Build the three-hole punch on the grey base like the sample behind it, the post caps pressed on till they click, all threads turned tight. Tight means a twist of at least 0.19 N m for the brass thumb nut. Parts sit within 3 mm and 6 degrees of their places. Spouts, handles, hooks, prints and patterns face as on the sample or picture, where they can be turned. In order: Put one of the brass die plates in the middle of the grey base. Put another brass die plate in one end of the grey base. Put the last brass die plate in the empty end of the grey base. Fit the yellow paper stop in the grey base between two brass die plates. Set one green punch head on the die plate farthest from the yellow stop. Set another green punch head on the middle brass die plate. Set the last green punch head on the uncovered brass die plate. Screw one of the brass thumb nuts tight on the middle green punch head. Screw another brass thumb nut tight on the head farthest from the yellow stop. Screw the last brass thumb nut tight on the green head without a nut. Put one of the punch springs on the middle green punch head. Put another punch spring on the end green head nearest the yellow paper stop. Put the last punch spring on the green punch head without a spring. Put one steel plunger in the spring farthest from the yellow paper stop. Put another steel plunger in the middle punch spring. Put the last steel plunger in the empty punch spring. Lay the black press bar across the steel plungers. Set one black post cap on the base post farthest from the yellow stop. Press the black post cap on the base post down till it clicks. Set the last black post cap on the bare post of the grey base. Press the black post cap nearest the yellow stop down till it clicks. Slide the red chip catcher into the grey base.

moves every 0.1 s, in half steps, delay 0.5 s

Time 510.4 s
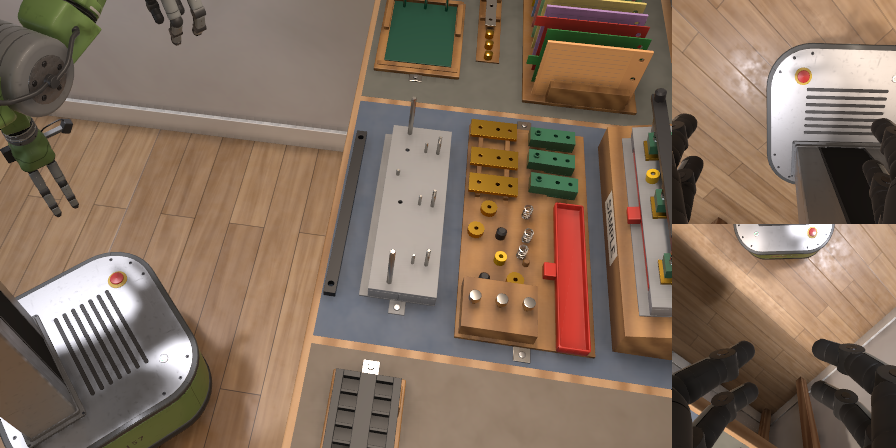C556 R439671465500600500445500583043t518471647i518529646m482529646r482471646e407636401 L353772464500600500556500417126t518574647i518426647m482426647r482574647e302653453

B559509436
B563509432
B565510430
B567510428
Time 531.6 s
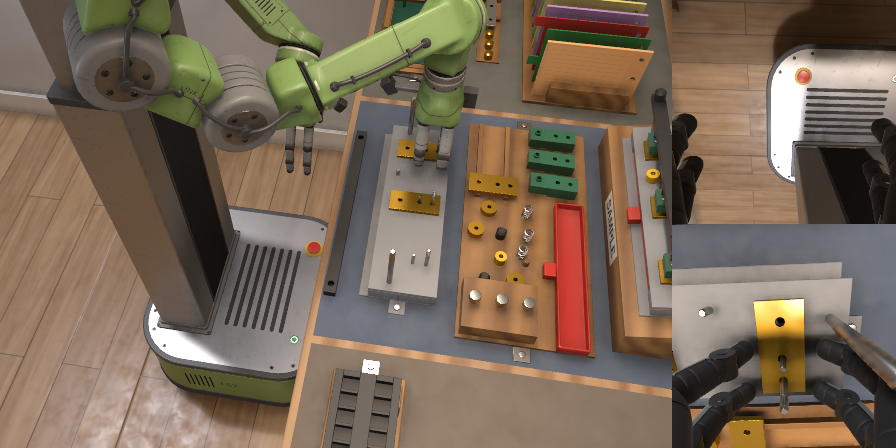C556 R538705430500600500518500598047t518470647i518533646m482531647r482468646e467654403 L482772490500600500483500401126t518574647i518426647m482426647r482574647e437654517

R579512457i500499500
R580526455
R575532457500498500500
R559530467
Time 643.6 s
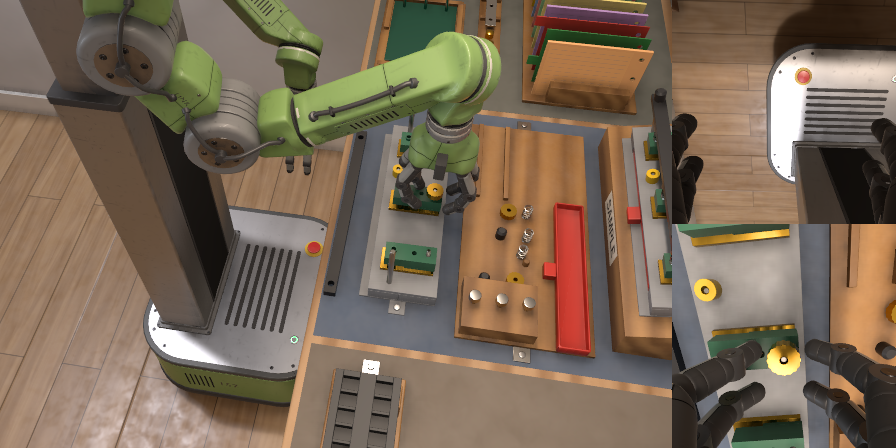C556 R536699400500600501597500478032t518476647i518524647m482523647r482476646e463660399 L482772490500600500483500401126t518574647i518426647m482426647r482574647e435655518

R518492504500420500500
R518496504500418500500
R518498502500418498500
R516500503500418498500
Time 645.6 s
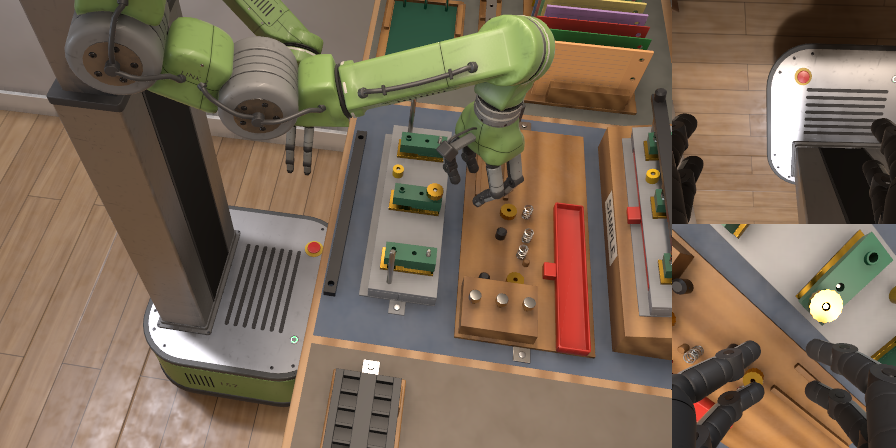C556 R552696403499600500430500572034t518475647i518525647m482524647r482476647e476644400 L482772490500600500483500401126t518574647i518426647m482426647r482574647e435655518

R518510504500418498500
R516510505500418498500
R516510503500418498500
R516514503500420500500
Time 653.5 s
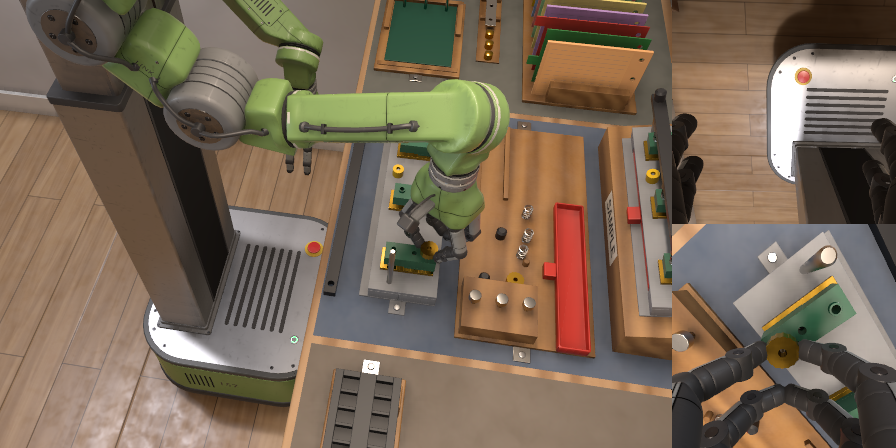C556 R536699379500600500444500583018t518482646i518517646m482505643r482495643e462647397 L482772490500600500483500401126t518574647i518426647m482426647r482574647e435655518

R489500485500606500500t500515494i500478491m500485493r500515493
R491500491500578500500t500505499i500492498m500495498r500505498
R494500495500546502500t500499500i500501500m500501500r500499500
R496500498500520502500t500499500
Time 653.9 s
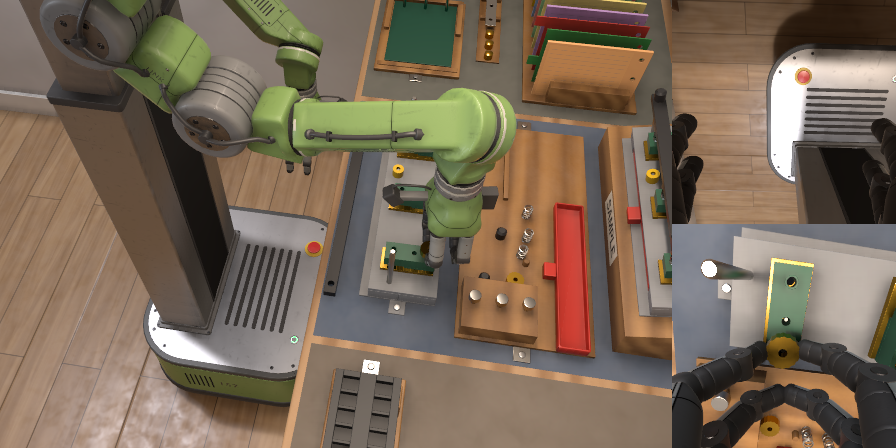C556 R536699375500600500520500598018t518483646i518517646m482505643r482495643e464650396 L482772490500600500483500401126t518574647i518426647m482426647r482574647e435655518

Rt500498499i500501499m500501499r500498499
Rt500498500i500501500m500502500r500498500
R500500500t500494500i500504500m500507501r500493501
Rt500495500i500505500m500512502r500488502
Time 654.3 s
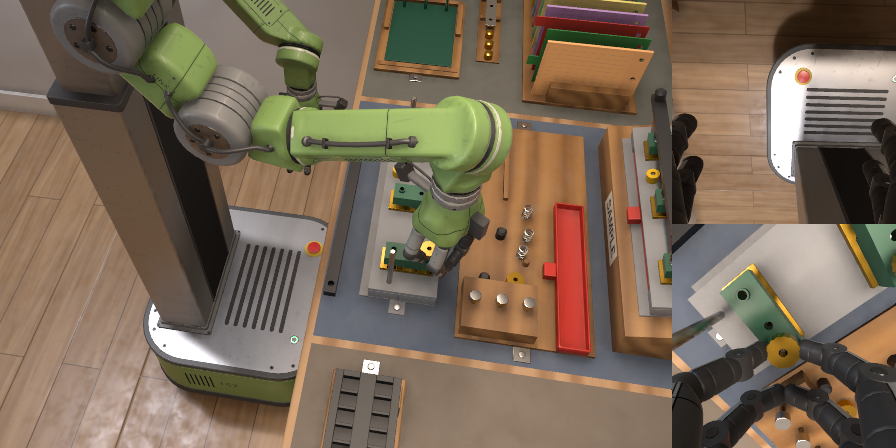C556 R535699373500600500575500566019t518482646i518517647m482506643r482494643e464653396 L482772490500600500483500401126t518574647i518426647m482426647r482574647e435655518

Rt500498501m500513503r500487503
Ri500502500m500510502r500490502
R500500500t500501500
Rm500503501r500497501
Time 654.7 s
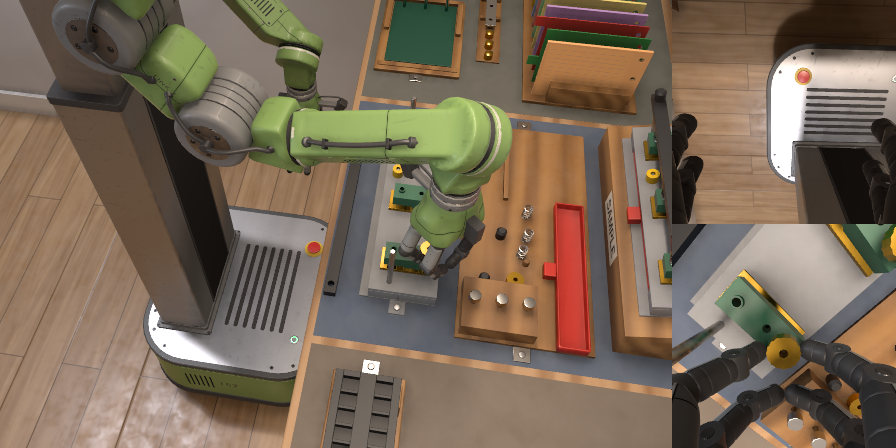C556 R535699372499600501579500562025t518479646i518520647m482509643r482491643e464653396 L482772490500600500483500401126t518574647i518426647m482426647r482574647e435655518

hold
Ri500499500
hold
hold
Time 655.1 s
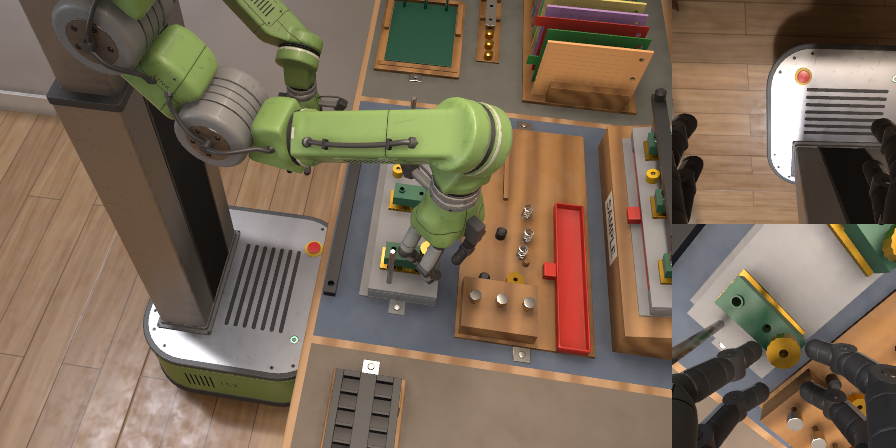C556 R535699372499600501579500562031t518477647i518524647m482522646r482478646e464653396 L482772490500600500483500401126t518574647i518426647m482426647r482574647e435655518

hold
R502500502500486500500
R504500504500460500500
R507498507500430498500
R507498513500408498500
R505500516500394500500
R502500518500388500500
R500500518500388500500
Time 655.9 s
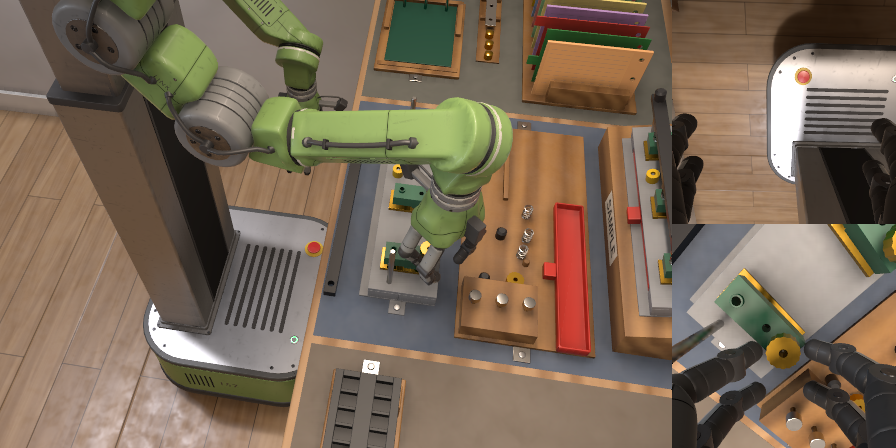C556 R535699373499600501574500567031t518477646i518523647m482523647r482477647e464652396 L482772490500600500483500401126t518574647i518426647m482426647r482574647e435655518

R495500516500390500500e490478505 Le500502500
R493498515500388500500
R489498515500388500500
R487500513500388500500
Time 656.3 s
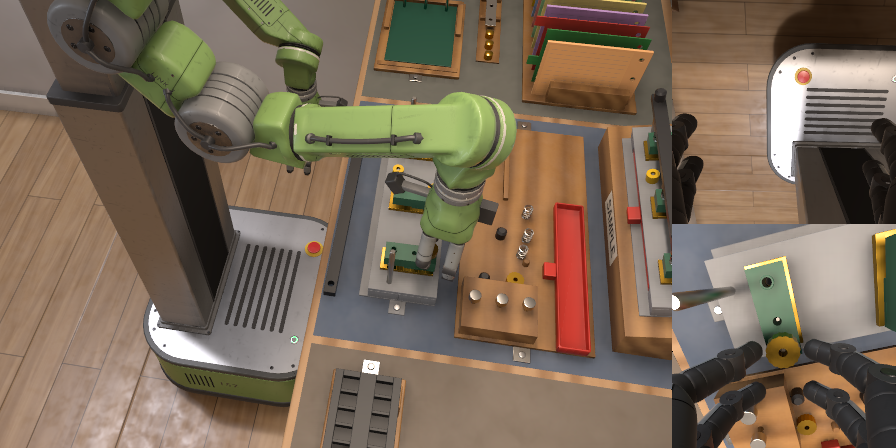C556 R536699375499600500516500599031t518477646i518523647m482523647r482477647e464650396 L482772490500600500483500401126t518574647i518426647m482426647r482574647e435655518

R485500509500390500500
R484500505500390500500t500504500i500495500m500495500r500505500
R484500503500388500500
R486500501500406500500t500504500i500495500m500495500r500505500
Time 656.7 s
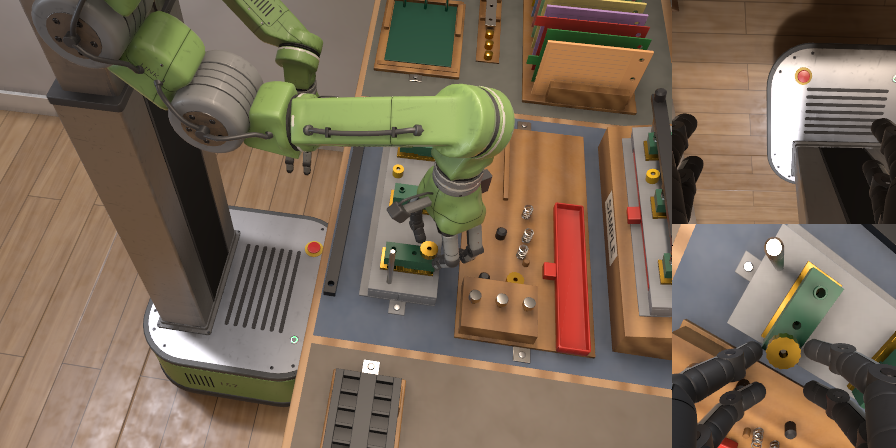C556 R536699379499600500440500580031t518477646i518523647m482523647r482477647e461646397 L482772490500600500483500401126t518574647i518426647m482426647r482574647e435655518

R490498499500438500500t500504500i500495500m500495500r500505500
R496500498500482500500t500504500i500499500
R504500500500528500500t500509496i500485494m500486494r500514494
R510500501500566500500t500519491i500471486m500473486r500526486
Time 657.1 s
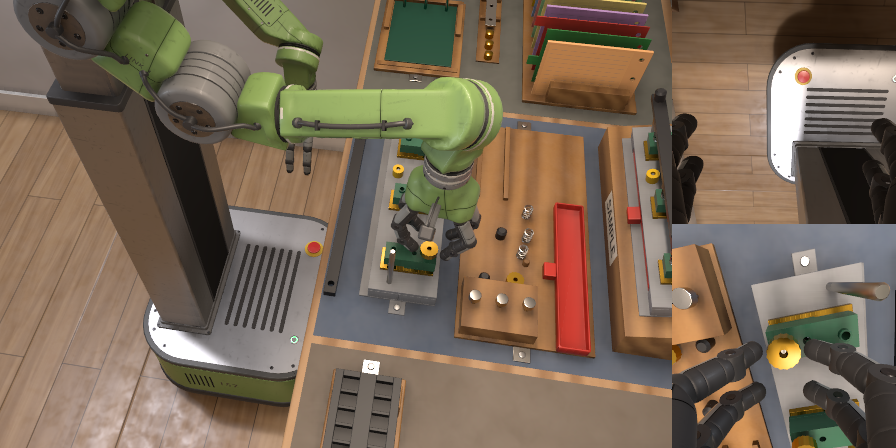C556 R533699380500600499401500514027t518478646i518521647m482521647r482479647e458643398 L482772490500600500483500401126t518574647i518426647m482426647r482574647e435655518

R514500499500594500500t500521489i500468483m500472484r500528484
R516498495500608500500t501518492i500472486m500484491r500517491
R515498493500612500500t501519493i500472487m500485493r500516493
R513498491500612498500t501518492i500473487r500515493e518510494
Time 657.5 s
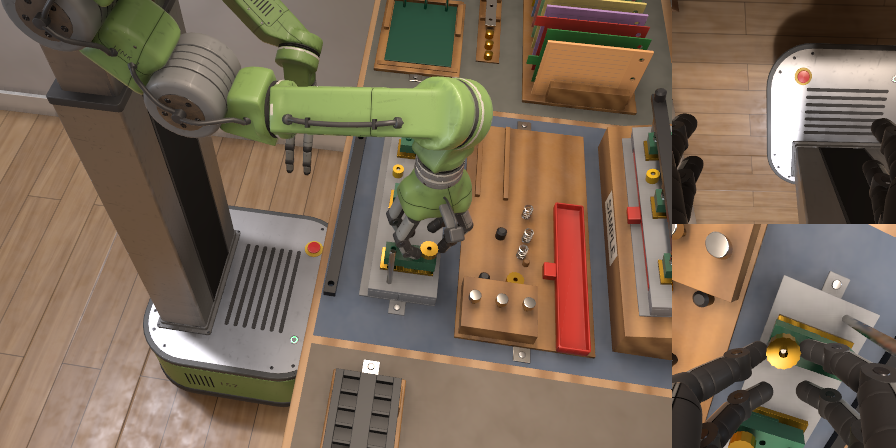C556 R531699380500600499402500481022t518481647i518519647m482516647r482484647e457642398 L482772490500600500483500401126t518574647i518426647m482426647r482574647e435655518

R511498487500612498500t500518493i500473488m500486493r500514493e516506495
R509498485500612500500t500516493i500475489m500487494r500512494 Le502498498
R505498484500612500500t500515494i500477490m500489495r500510495
R503500484500612500500t500513495i500479491m500491496r500509496
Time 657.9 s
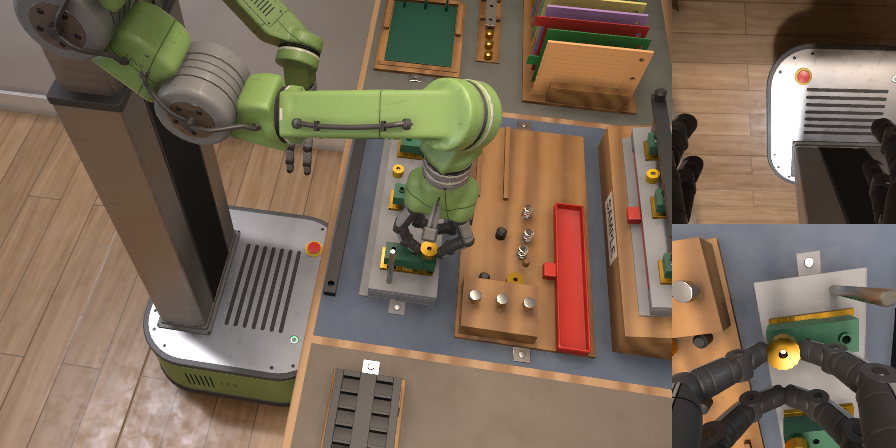C556 R534699380499600500411500546018t518483645i518517646m482505641r482495641e460646398 L482772490500600500483500401126t518574647i518426647m482426647r482574647e435655518

R498500482500612500500i500480492m500492496r500508496
R495498484500612500500t500512496i500481493m500493497r500507497
R493498485500612500500i500482493r500506497
R491500489500592500500t500506498i500491497m500497499r500503499
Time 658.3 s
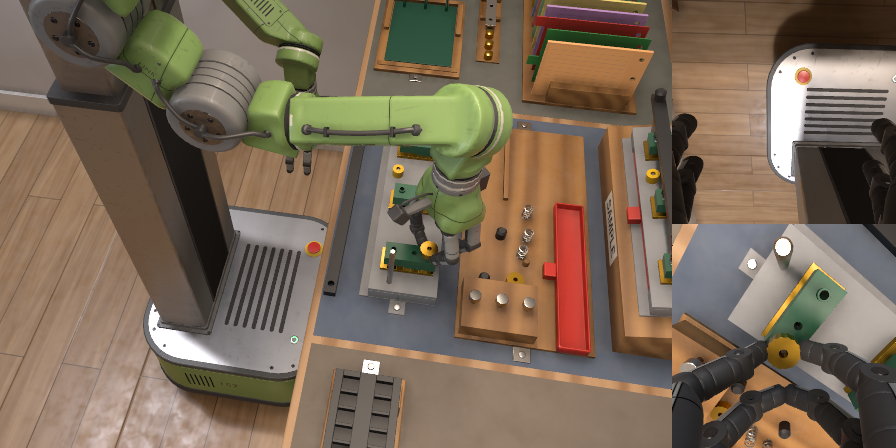C556 R536699377499600500471500596018t518483646i518517646m482506642r482495642e463647397 L482772490500600500483500401126t518574647i518426647m482426647r482574647e435655518

R493500493500562500500t500501500i500500499m500499500r500501500
R496500496500532502500t500500499i500501500m500501500r500499500
Rt500499500i500502500m500501500r500499500
R500500500500502500500t500498500i500502500m500502500r500498500
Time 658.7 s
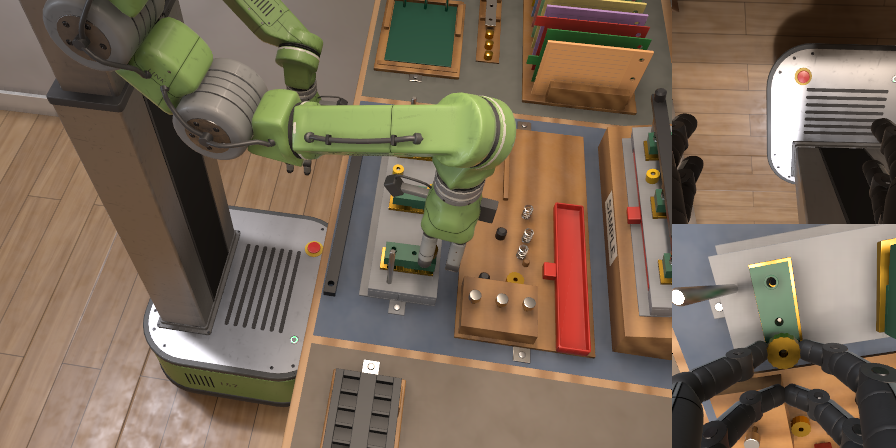C556 R536699374500600500548500587019t518482646i518517646m482506643r482494643e464651396 L482772490500600500483500401126t518574647i518426647m482426647r482574647e435655518

Rt500497500i500502500m500503500r500498500
Rt500494500i500504500m500511502r500490502
Rt500496500i500503500m500512502r500488502
Rt500499500m500511503r500488503
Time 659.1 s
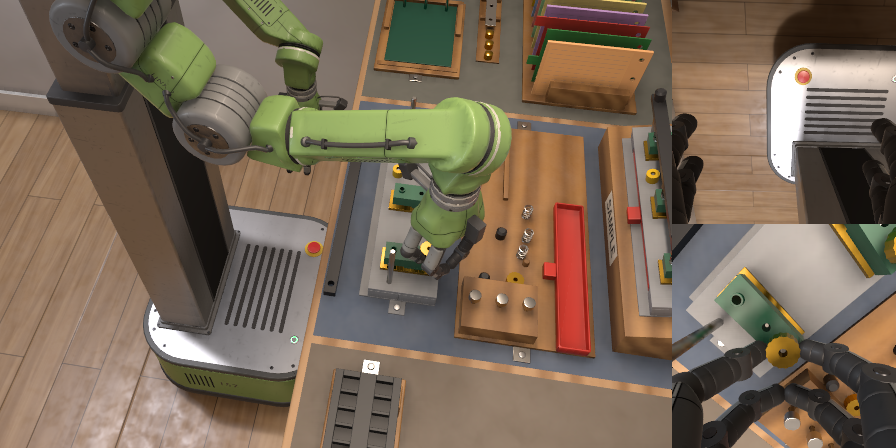C556 R535699372499600500579500562022t518481646i518519646m482507643r482493643e464652396 L482772490500600500483500401126t518574647i518426647m482426647r482574647e435655518

R500500502500488500500m500507502r500492502
R502500504500462500500m500505501r500495501
R505498508500434500500
R507498511500410500500
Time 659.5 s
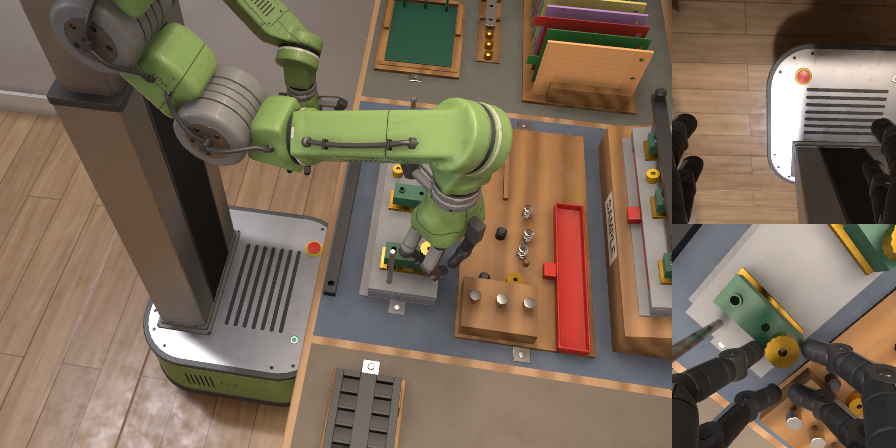C556 R535699372500600500579500562031t518476647i518523647m482515645r482486644e464652396 L482772490500600500483500401126t518574647i518426647m482426647r482574647e435655518

R507500515500394500500
R504500518500388500500
R500498518500388500500
R495500516500388500500
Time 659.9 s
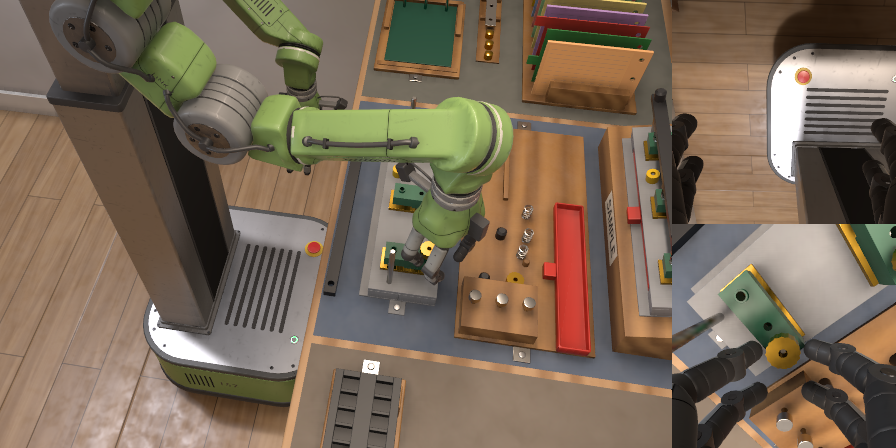C556 R535699373500600500561500579031t518477647i518523647m482523646r482478646e464651396 L482772490500600500483500401126t518574647i518426647m482426647r482574647e435655518

R493500517500388500500
R491500515500390500500
R487500511500388500500
R485498509500388500500
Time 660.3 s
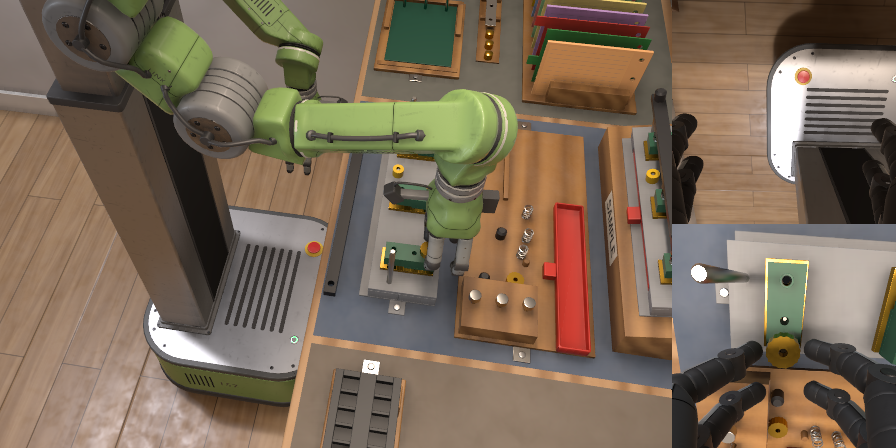C556 R536699377499600500488500599030t518477647i518523647m482523646r482477646e464649397 L482772490500600500483500401126t518574647i518426647m482426647r482574647e435655518

R485498507502388500500t500505500i500495500m500496500r500504500
R484500503500388500500
R484500501500404500500t500505500i500495500m500496500e482480504 Le500502500
R490500499500436500500t500504500i500495500m500496500r500504500
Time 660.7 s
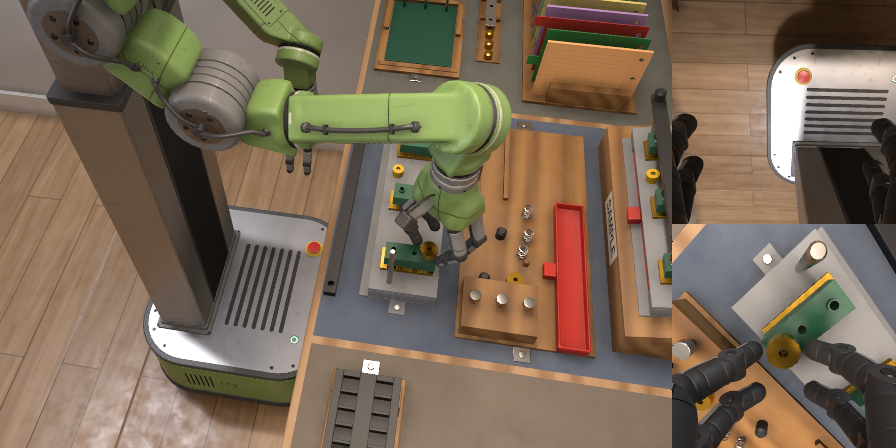C556 R535699379499600499421500561030t518477647i518523647m482523646r482477646e461646398 L482772490500600500483500401126t518574647i518426647m482426647r482574647e435655518

R496500498500478500500t501500500i500500499m500496500r500504500
R504500500500524500500t500509496i500487495m500488496r500512496
R510500501500562500500t500519491i500472487m500475488r500525488
R514500499500592500500t500525488i500466482m500470483r500530483
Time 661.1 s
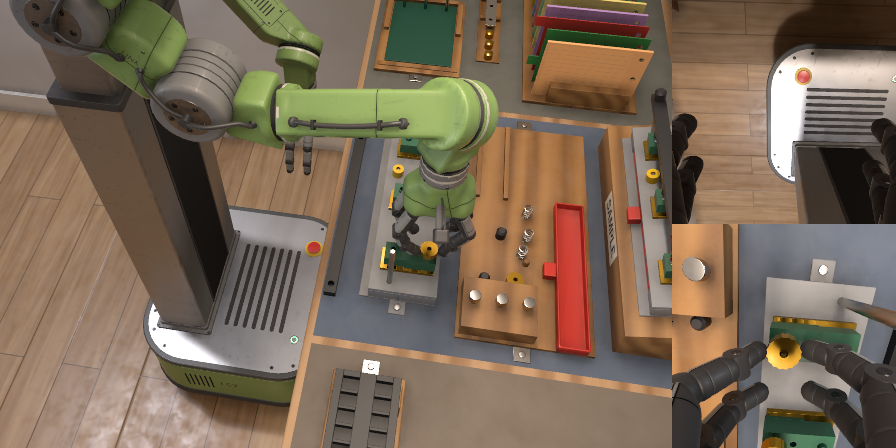C556 R531699380500600499401500489023t518481647i518520647m482520646r482480646e457642398 L482772490500600500483500401126t518574647i518426647m482426647r482574647e435655518

R516498497500606500500t500522490i500469484m500480489r500519489
R515498493500610500500i500470486m500485493r500515493
R513498491500612500500t500520492i500472487m500486494r500513494
R511498487500612500500t500519492i500473488m500488494r500512495
